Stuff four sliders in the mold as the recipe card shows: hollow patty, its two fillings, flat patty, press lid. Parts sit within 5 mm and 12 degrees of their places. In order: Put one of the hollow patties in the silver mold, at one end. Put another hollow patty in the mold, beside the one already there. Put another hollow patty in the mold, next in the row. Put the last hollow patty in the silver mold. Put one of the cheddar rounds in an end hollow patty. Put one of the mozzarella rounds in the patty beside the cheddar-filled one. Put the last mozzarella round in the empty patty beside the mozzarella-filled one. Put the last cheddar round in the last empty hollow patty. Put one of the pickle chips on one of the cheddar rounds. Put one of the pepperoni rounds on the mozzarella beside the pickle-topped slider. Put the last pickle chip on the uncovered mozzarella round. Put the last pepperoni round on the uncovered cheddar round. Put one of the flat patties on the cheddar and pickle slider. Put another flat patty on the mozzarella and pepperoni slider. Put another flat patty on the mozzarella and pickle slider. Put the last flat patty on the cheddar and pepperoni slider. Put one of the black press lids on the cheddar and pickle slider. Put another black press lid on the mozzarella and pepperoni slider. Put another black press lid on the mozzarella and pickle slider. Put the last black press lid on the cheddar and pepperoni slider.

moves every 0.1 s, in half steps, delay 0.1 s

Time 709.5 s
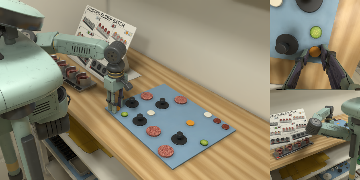C533 R486685503500600500430500429031e398628523

hold
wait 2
R500482500
R498460502
R488432514
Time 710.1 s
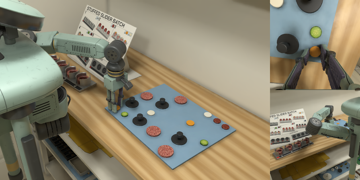C533 R486683503500600500430500429030e398628523

R472418530
R451438555
R433468573
R421490587
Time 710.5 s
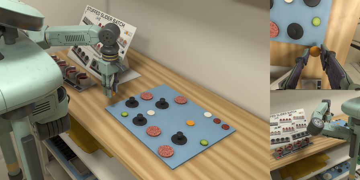C533 R478669511501600500430500429030e392626519

R421498587e438530469
R419502589e437504453
R419502587e447498455
R421500587e457492457
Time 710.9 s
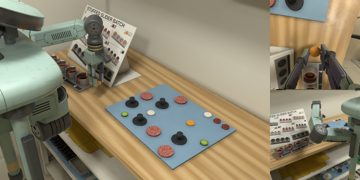C533 R462669529501600499430500429031e378632512

R419500589e465490461
R419502589e474496470
R419502587
R419502589
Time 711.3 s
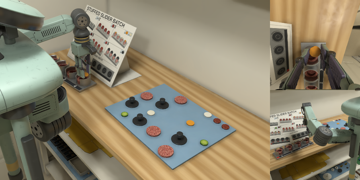C533 R446669546501600499430500429031e370631505

R419502589e494488486
R417500591e500478488
R419498589
R421502589
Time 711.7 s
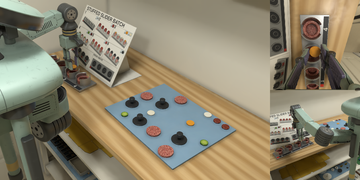C533 R430668565501600499430500429031e369631502

R421504589
R419502589
R421502587
R419506589
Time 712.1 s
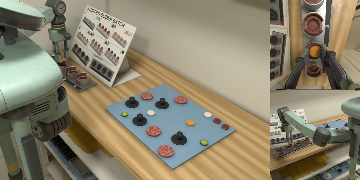C533 R414669582501600499430500429031e371633506

R425512585
R441516565
R467516541
R484510518
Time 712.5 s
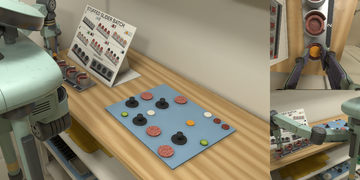C533 R400671597501600499430500429031e378635513

hold
hold
R500500502
hold
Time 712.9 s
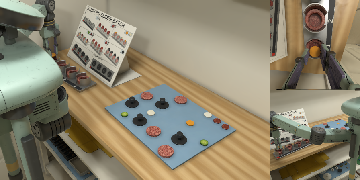C533 R399672599500600500430500429031e379635514

hold
R502506500
R502514500
R500518500
R500514500
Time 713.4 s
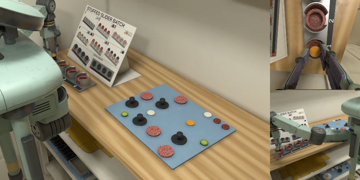C533 R399673599500600500430500429031e379636514

R500508500
R500504500500500500515
R500502500
R500502500
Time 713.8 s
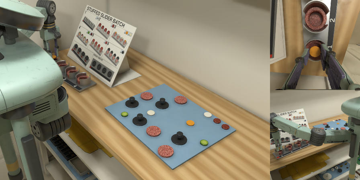C533 R399675599500600500430500429031e378637514

hold
hold
hold
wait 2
R504484496500502500500
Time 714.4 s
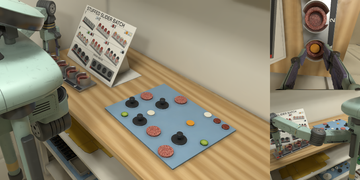C533 R399675599500600500430500429046e378637514

R514470486500506500500
R539468461500512500500
R565478435500516500500
R579490421500518500500
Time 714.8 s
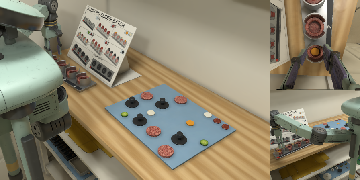C533 R404670594500600500426500433046e377635512

R583496417500520500500
R581500419498520500500
R583498419498518498500
R583498417498518498500
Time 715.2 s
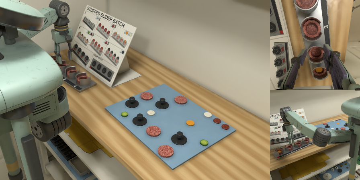C533 R421670577499600501417500444046e371633506

R583498417498518498500
R583500419498520500500e504490500
R585500419498520500500e510486504
R587500419498520498500e516486510
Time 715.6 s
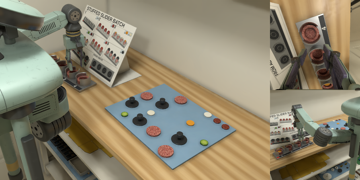C533 R438669560499600501411500455046e370632505

R589500421498518498500
R591502423498518498500
R593502425498518498500
R593502427498520498500
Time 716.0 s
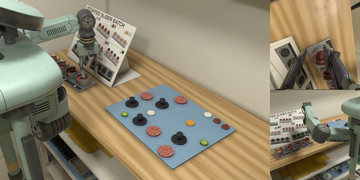C533 R455669544499600501406500467046e374629507

R595502427498520500500
R595502429498520500500e563478537
R595504431498518498500e569476535
R593504433500518498500e575478533
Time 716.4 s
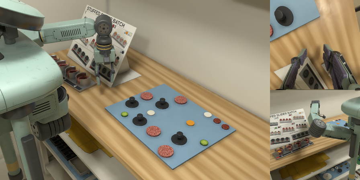C533 R474670529499600500402499480046e385625515

R597506433500518498500e587498545
R597504435500520498500e597514551
R599504434498520498500e603508544
R595504435498518500500
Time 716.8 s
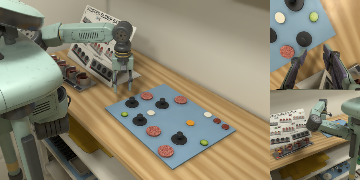C533 R494671515500600501400500494046e403624523

R595506435500518500500e612504526
R597510435500518498500e618522526
R591514441500518498500
R567516453500514498500
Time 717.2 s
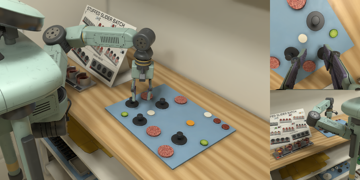C533 R514672502499600500400499507046e426625529

R544516469500510498500
R520510488
hold
hold
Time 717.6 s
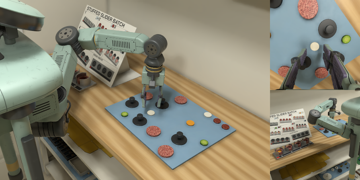C533 R522675496500600500401499513046e439626529

hold
hold
R500518500
R500534498
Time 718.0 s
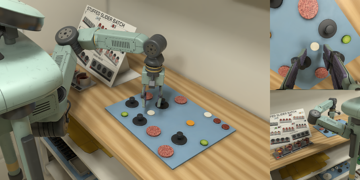C533 R522675496500600500401500512046e439626529

R500542498
R502536500
R500528500
R500522500
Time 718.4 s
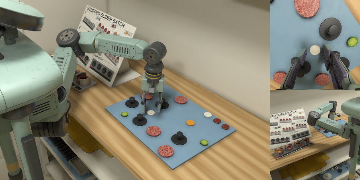C533 R522683496500600500401500512046e439629531

R500512500
R500506500
R500502500
hold
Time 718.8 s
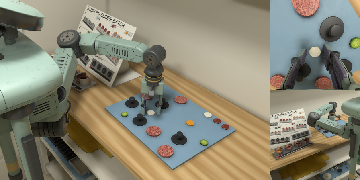C533 R522685496500600500401500512046e439630531

R500500500500500500490
R500500500500500500483
hold
hold
hold
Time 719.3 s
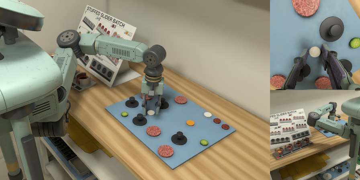C533 R522685496500600500401500513032e439630531

hold
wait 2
R500482500500496500500
R498462502500492500500
R486432510500488500500
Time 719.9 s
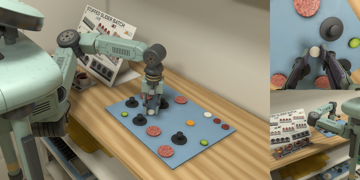C533 R522683496500600500401500511031e439630531

R470420524500484500500
R445434545500480500500
R423466563500478500500
R411490571500480500500
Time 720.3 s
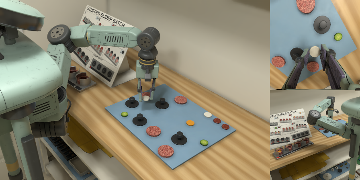C533 R514669503500600500400500499030e431624529

R411498571500480502500
R409500573500480502500
R407502575500480502500e404518479
R407502573500480502500e408520475
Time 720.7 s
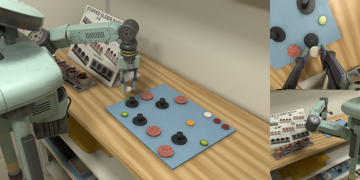C533 R495669518501600500401501484030e410628527

R411500571500480502500e418516471
R411500573500480500500
R409500573500480502500e425496457
R409500573500480502500e431484451
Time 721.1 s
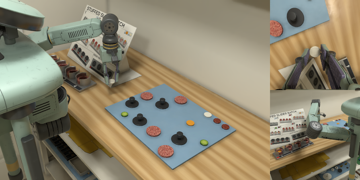C533 R477669533501600500404501471030e392632522

R409500573500480502500e441488455
R409500573502480500500
R409500573502480500500
R411500573502480502500
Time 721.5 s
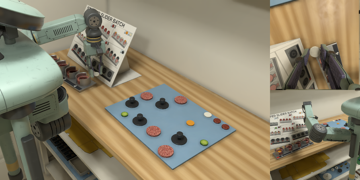C533 R458669548501600500409500458030e380631513

R409500573500478502500e472504476
R411502571500480502500e478480468
R409500573502480500500e484476472
R411498573502480500500
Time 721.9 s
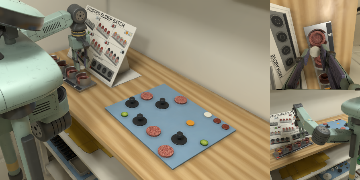C533 R440669563500600499417500445030e373632508

R413500571502480500500
R409506573500480502500
R415512569502480502500
R437516553502484502500
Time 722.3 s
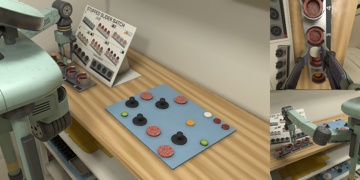C533 R421669578501600499426500433030e371631506

R462514533502490502500
R484508516
hold
hold
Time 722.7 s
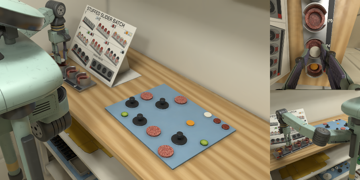C533 R414672584500600500430500429030e372633507

hold
hold
R502506500
R502514500
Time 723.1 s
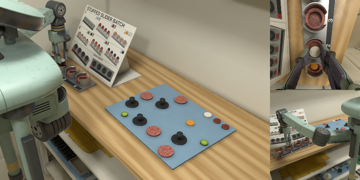C533 R414672584500600500430500429030e372633507

R500518500
R500514500
R500510500
R500506500500500500515
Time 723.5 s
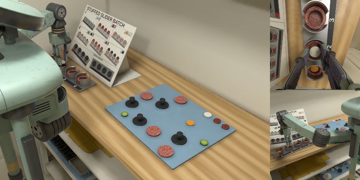C533 R414675584500600500430500429030e371635507

hold
hold
hold
hold
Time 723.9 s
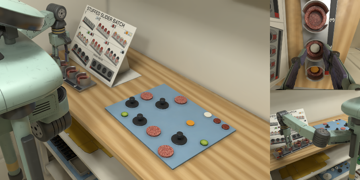C533 R414675584500600500430500429046e371635507

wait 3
R504484496
R514470488
R541468465
R567480441
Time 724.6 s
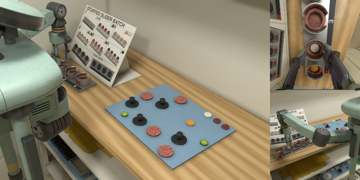C533 R415672583500600500430500429046e372633507

R581490427
R585496425
R587500425
R587498425e510480500
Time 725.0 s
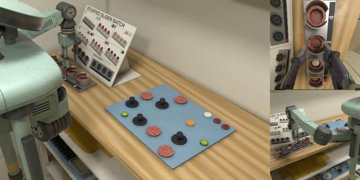C533 R430670569499600501430500429046e371630505

R585498425e514480504
R587498425e518480508
R587500423e524480512
R589500423e530494526
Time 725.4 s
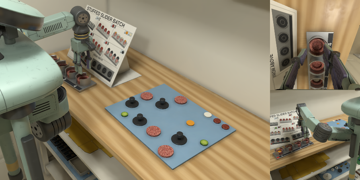C533 R448669554499600501430500429046e374626505

R589500423e537510539
R591500427
R591500429
R591498431e563504547
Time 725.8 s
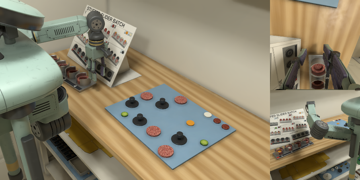C533 R466669538499600501430500429046e381625512

R593500437e573508551
R597502441
R599502446
R603500448e601502540
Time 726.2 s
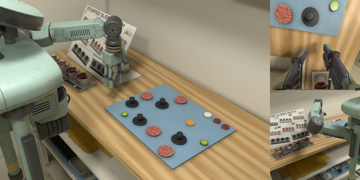C533 R485669525499600500430500429046e396624520

R605502454e607510540
R607504458
R607502464500500498500e610504520
R609502466e618518518
